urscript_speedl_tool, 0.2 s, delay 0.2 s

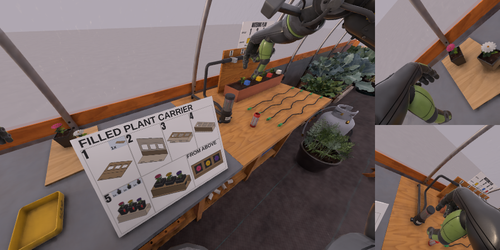R 195 127 425, -5 97 24, -21 -24 95, 25, tips 15 20 124, 15 75 125, 6 44 74, -10 40 66, -22 39 60. L -552 299 249, 0 100 -1, 49 -1 -87, 74, tips 15 -2 124, 21 -92 126, 4 -92 125, -12 -92 122, -27 -90 109. Base. Camera 1285, 0 64 77, 100 0 0

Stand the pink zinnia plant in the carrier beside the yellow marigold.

speedl(in_tool([-0.001, 0.002, 0.002, 0.00, 0.00, 0.00]), a=5) # right
rq_move(189) # right
set_thumb([0.000, 0.000, 0.000]) # right
set_index([0.000, 0.000, 0.000]) # right
set_middle([0.000, 0.000, 0.000]) # right
set_ring([0.000, 0.000, 0.000]) # right
set_little([0.000, 0.000, 0.000]) # right
speedl(in_tool([0.132, -0.241, 0.055, 0.00, 0.01, 0.14]), a=5) # left
rq_move(57) # left
set_thumb([0.000, 0.000, 0.000]) # left
set_index([0.000, 0.000, 0.000]) # left
set_middle([0.000, 0.000, 0.000]) # left
set_ring([0.000, 0.000, 0.000]) # left
set_little([0.000, 0.000, 0.000]) # left
set_base([0.000, 0.000, 0.00])
